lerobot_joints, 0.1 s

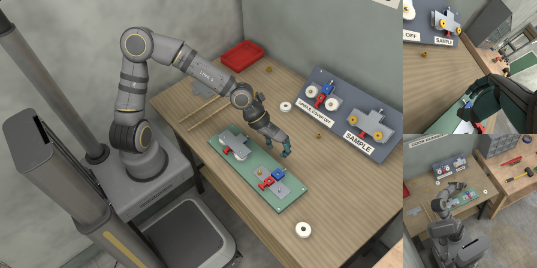R joints -35 34 -72 120 9 21 41, 402 -260 83, -1 -2 -100, 26 -97 2, 31, tips 13 17 104, 18 61 106, 3 61 105. Torso joints 542. Base. Camera -4 -661 891, 25 59 -77, 80 -57 -17
{"j1.pos": -35.3, "j2.pos": 33.6, "j3.pos": -71.9, "j4.pos": 120.5, "j5.pos": 9.2, "j6.pos": 21.2, "j7.pos": 41.2, "grip.pos": 39, "thumb_x.pos": 12.6, "thumb_y.pos": 17.5, "thumb_z.pos": 104.3, "index_x.pos": 17.8, "index_y.pos": 61.4, "index_z.pos": 105.5, "middle_x.pos": 3.4, "middle_y.pos": 61.3, "middle_z.pos": 104.9, "t1.pos": 542.3, "forward.pos": 0.0, "left.pos": 0.0, "turn_left.pos": 0.0}

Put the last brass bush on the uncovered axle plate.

{"j1.pos": -35.6, "j2.pos": 33.3, "j3.pos": -72.3, "j4.pos": 120.9, "j5.pos": 9.1, "j6.pos": 20.9, "j7.pos": 41.1, "grip.pos": 39, "thumb_x.pos": 12.8, "thumb_y.pos": 17.5, "thumb_z.pos": 104.3, "index_x.pos": 17.8, "index_y.pos": 61.7, "index_z.pos": 105.5, "middle_x.pos": 3.4, "middle_y.pos": 61.4, "middle_z.pos": 104.9, "t1.pos": 542.3, "forward.pos": 14.6, "left.pos": 0.3, "turn_left.pos": 0.0}
